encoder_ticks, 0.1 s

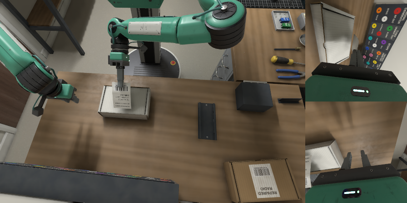R joints 105 38 -117 93 -75 74 50, 613 -219 123, -9 1 -100, 0 -100 -1, 30. L joints 95 13 -109 122 34 -95 26, 544 -13 160, 82 2 -57, 57 1 82, 0. Torso joints 630. Base. Camera 857 179 752, -38 -9 -92, -10 99 -5
3241,2475,714,3107,1199,2895,2613,30,3129,2200,802,3435,2429,964,2343,0,630,0,0,2048

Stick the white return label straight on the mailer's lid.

3234,2419,728,3103,1198,2891,2661,30,3108,2199,780,3424,2394,975,2348,0,630,0,0,2048
